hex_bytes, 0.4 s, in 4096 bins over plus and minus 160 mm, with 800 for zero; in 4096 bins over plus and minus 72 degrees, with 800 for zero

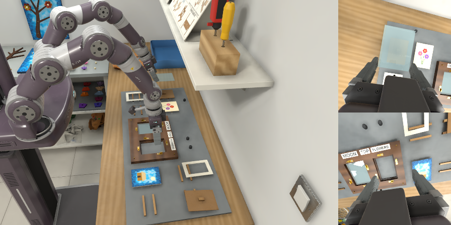R -32 764 804, 7 100 0, 16 -1 -99, 94. L -58 763 1298, 40 91 6, 17 -1 -99, 89. Base. Camera 1709, 2 62 78, 100 -3 0

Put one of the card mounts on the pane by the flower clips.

7E37FC9A48008008000007547FD97F8008008001D8800800800
